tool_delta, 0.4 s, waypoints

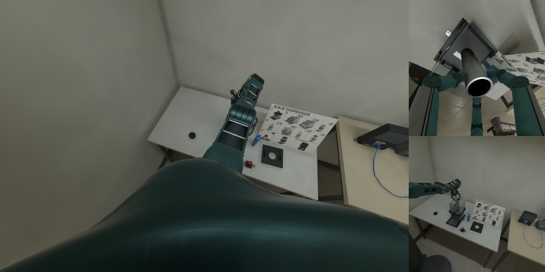R 225 674 508, 27 96 -3, 95 -28 -14, 44, tips 0 -30 152, 27 16 152, -25 15 152. Base. Camera 992, 0 88 47, 100 0 0

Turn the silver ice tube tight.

R502502500498499508485t500529486i461482476m537483477 B500500500
